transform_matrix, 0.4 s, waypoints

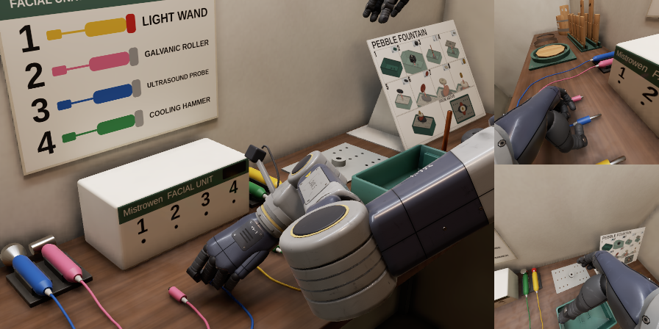R 555 -73 386, 19 37 -91, 74 -66 -12, 96, tips 15 -12 123, 21 106 124, 4 106 125, -13 107 122, -28 104 102. L 523 366 27, 49 0 -87, 0 -100 0, 17, tips 17 -24 106, 17 -69 108, 6 -43 74, -10 -40 66, -21 -39 60. Base. Camera -75 836 572, 67 -61 -42, -68 -74 0
right matrix: 0.644 0.741 0.190 0.555 0.651 -0.661 0.373 -0.073 0.402 -0.117 -0.908 0.386; gripper: 0.096; thumb: 0.015 -0.012 0.123; index: 0.021 0.106 0.124; middle: 0.004 0.106 0.125; ring: -0.013 0.107 0.122; little: -0.028 0.104 0.102
left matrix: 0.870 -0.002 0.493 0.523 -0.002 -1.000 -0.001 0.366 0.493 0.000 -0.870 0.027; gripper: 0.017; thumb: 0.017 -0.024 0.106; index: 0.017 -0.069 0.108; middle: 0.006 -0.043 0.074; ring: -0.010 -0.040 0.066; little: -0.021 -0.039 0.060
base: 0.000 0.000 0.000

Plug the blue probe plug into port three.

right matrix: 0.643 0.742 0.191 0.555 0.651 -0.661 0.373 -0.073 0.403 -0.115 -0.908 0.386
left matrix: 0.869 0.001 0.495 0.525 0.001 -1.000 0.000 0.366 0.495 0.001 -0.869 0.023; thumb: 0.018 -0.024 0.107; index: 0.017 -0.070 0.108; little: -0.022 -0.039 0.060
